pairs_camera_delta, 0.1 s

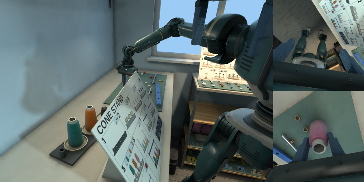R -52 -36 961, -3 90 44, -88 -23 41, 44. L 159 -90 294, -3 91 42, -46 -39 80, 110. Base. Camera 1295, 3 -91 -42

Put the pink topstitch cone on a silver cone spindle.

R: position x=+0 y=-5 z=-3 grip=-12 | L: position x=+0 y=+0 z=+0 | base forward=+0 left=+0 turn_left=+0.0
